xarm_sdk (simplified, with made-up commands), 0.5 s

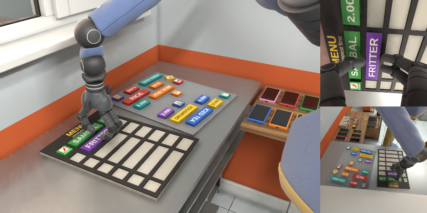R 428 -755 39, 2 0 -100, -70 71 -2, 37, tips 0 -31 159, 15 29 160, -15 28 160. Base. Camera 494 177 661, -26 -83 -49, -95 30 0
arm.set_servo_cartesian([428.0, -755.0, 38.7, -179.1, 0.7, -135.2])
arm.set_gripper_position(208)
arm.move_thumb(0.0, -31.4, 159.1)
arm.move_index(15.2, 28.6, 160.2)
arm.move_middle(-15.2, 28.1, 160.4)
base.move(0.0, 0.0, 0.0)

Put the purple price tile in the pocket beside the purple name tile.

arm.set_servo_cartesian([353.8, -782.9, 66.7, -179.1, 0.6, -136.9])
arm.set_gripper_position(216)
arm.move_thumb(0.0, -31.8, 159.1)
arm.move_index(15.2, 29.2, 160.1)
arm.move_middle(-15.2, 29.6, 160.3)
